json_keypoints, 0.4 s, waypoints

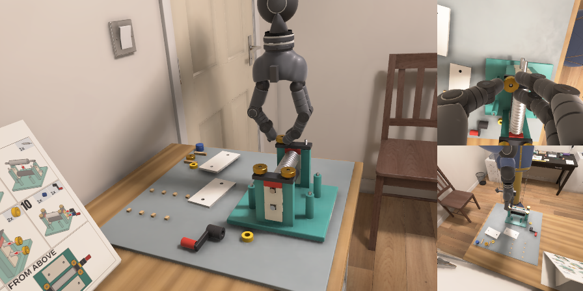R 691 -114 147, -1 0 -100, -94 35 1, 15, tips 0 -21 176, 15 16 177, -15 16 177. Camera 778 612 429, 7 -92 -38, -100 -4 -8
{"arm": {"points": [692.2, -113.8, 267.3, 707.6, -119.8, 147.2, 674.7, -107.5, 147.5], "thumb": [0.0, -21.2, 176.4], "index": [15.2, 16.4, 177.4], "middle": [-15.2, 16.5, 177.5]}}

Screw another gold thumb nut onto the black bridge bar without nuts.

{"arm": {"points": [690.5, -114.3, 266.8, 694.3, -123.0, 146.7, 685.7, -104.3, 146.8], "thumb": [0.0, -10.2, 172.5], "index": [15.2, 10.0, 175.3], "middle": [-15.2, 9.8, 175.4]}}
